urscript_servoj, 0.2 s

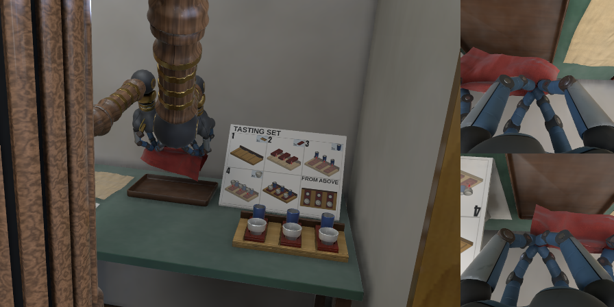R joints -28 32 9 69 -9 -75 -38, 841 37 161, 43 7 -90, 47 83 30, 6, tips 0 -15 174, 10 -4 172, -1 11 173, -10 1 172. L joints -25 23 27 87 -14 -80 -36, 811 206 164, 44 8 -90, -77 55 -33, 13, tips 0 16 176, 19 -1 174, 1 -17 172, 0 -2 177. Torso joints 560. Base. Camera -587 -576 617, 91 31 -28, 34 -94 6
servoj([-0.4812, 0.5574, 0.1589, 1.2128, -0.1597, -1.3113, -0.6673]) # right
rq_move(247) # right
set_thumb([0.000, -0.015, 0.174]) # right
set_index([0.010, -0.004, 0.172]) # right
set_middle([-0.001, 0.011, 0.173]) # right
set_ring([-0.010, 0.001, 0.172]) # right
servoj([-0.4371, 0.3972, 0.4671, 1.5115, -0.2373, -1.4027, -0.6246]) # left
rq_move(238) # left
set_thumb([0.000, 0.016, 0.176]) # left
set_index([0.019, -0.001, 0.174]) # left
set_middle([0.001, -0.017, 0.172]) # left
set_ring([0.000, -0.002, 0.177]) # left
set_torso([0.560])
set_base([0.000, 0.000, 0.0000])

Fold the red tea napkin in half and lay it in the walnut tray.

servoj([-0.4653, 0.6037, 0.1566, 1.1261, -0.1588, -1.2473, -0.6695]) # right
rq_move(255) # right
set_thumb([0.000, 0.002, 0.163]) # right
set_index([-0.014, 0.000, 0.154]) # right
set_middle([0.000, -0.014, 0.154]) # right
set_ring([0.014, 0.000, 0.154]) # right
servoj([-0.4096, 0.4404, 0.4624, 1.4423, -0.2474, -1.3549, -0.6370]) # left
rq_move(255) # left
set_thumb([0.000, -0.005, 0.161]) # left
set_index([-0.011, 0.000, 0.155]) # left
set_middle([0.000, 0.006, 0.157]) # left
set_ring([0.035, 0.000, 0.147]) # left
